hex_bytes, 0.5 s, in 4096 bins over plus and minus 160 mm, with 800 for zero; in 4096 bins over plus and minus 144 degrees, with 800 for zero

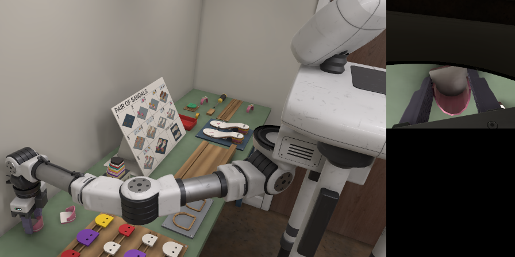R -403 748 699, 0 100 -1, 6 1 100, 45. Base. Camera 761, 5 47 88, 99 -11 0

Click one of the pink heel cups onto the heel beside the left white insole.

77682E53A800800804AD8800800800
